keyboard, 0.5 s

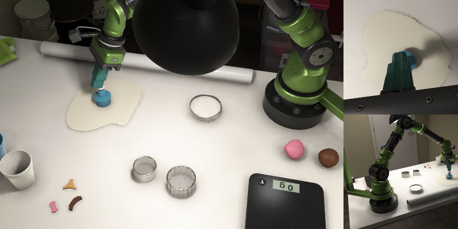R -196 718 764, -34 92 -18, -47 -1 88, 0. Camera 799, 0 74 67, 100 0 0

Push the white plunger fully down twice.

> a3 r26 s1
